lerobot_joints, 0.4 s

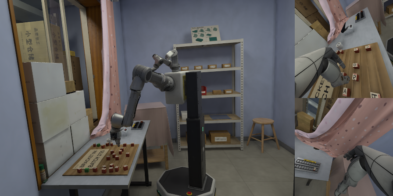R joints 87 90 -42 133 -85 92 -114, 406 -240 484, 0 0 -100, 100 0 0, 104, tips 9 -10 133, 25 112 135, 7 113 135, -11 113 131. L joints 47 110 -119 103 25 31 35, 318 616 87, -1 -1 -100, -78 63 0, 16, tips 15 -28 134, 16 -74 135, 7 -47 80, -11 -43 71. Torso joints 734. Base. Camera -474 1725 598, 43 -89 -14, -90 -42 -7
{"right_j1.pos": 87.2, "right_j2.pos": 90.3, "right_j3.pos": -41.9, "right_j4.pos": 132.8, "right_j5.pos": -84.7, "right_j6.pos": 92.3, "right_j7.pos": -113.8, "right_grip.pos": 100, "right_thumb_x.pos": 8.8, "right_thumb_y.pos": -10.0, "right_thumb_z.pos": 133.1, "right_index_x.pos": 24.9, "right_index_y.pos": 112.3, "right_index_z.pos": 134.9, "right_middle_x.pos": 6.5, "right_middle_y.pos": 112.7, "right_middle_z.pos": 135.3, "right_ring_x.pos": -11.4, "right_ring_y.pos": 113.1, "right_ring_z.pos": 131.3, "left_j1.pos": 47.2, "left_j2.pos": 110.3, "left_j3.pos": -118.6, "left_j4.pos": 102.9, "left_j5.pos": 25.1, "left_j6.pos": 31.1, "left_j7.pos": 34.6, "left_grip.pos": 16, "left_thumb_x.pos": 14.8, "left_thumb_y.pos": -27.9, "left_thumb_z.pos": 134.0, "left_index_x.pos": 16.3, "left_index_y.pos": -73.7, "left_index_z.pos": 135.5, "left_middle_x.pos": 7.0, "left_middle_y.pos": -46.8, "left_middle_z.pos": 79.8, "left_ring_x.pos": -10.7, "left_ring_y.pos": -43.5, "left_ring_z.pos": 70.8, "t1.pos": 733.5, "forward.pos": 0.0, "left.pos": 0.0, "turn_left.pos": 0.0}

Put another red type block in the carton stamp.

{"right_j1.pos": 87.2, "right_j2.pos": 90.2, "right_j3.pos": -41.9, "right_j4.pos": 132.8, "right_j5.pos": -84.8, "right_j6.pos": 92.4, "right_j7.pos": -113.8, "right_grip.pos": 100, "right_thumb_x.pos": 8.8, "right_thumb_y.pos": -9.9, "right_thumb_z.pos": 133.1, "right_index_x.pos": 24.9, "right_index_y.pos": 112.2, "right_index_z.pos": 134.9, "right_middle_x.pos": 6.5, "right_middle_y.pos": 112.7, "right_middle_z.pos": 135.4, "right_ring_x.pos": -11.4, "right_ring_y.pos": 113.0, "right_ring_z.pos": 131.4, "left_j1.pos": 41.0, "left_j2.pos": 108.2, "left_j3.pos": -120.6, "left_j4.pos": 89.2, "left_j5.pos": 43.2, "left_j6.pos": 38.7, "left_j7.pos": 35.4, "left_grip.pos": 15, "left_thumb_x.pos": 15.0, "left_thumb_y.pos": -27.9, "left_thumb_z.pos": 134.0, "left_index_x.pos": 16.1, "left_index_y.pos": -73.5, "left_index_z.pos": 135.5, "left_middle_x.pos": 7.0, "left_middle_y.pos": -46.9, "left_middle_z.pos": 80.1, "left_ring_x.pos": -10.7, "left_ring_y.pos": -43.5, "left_ring_z.pos": 70.9, "t1.pos": 733.5, "forward.pos": 0.1, "left.pos": 0.0, "turn_left.pos": 0.0}
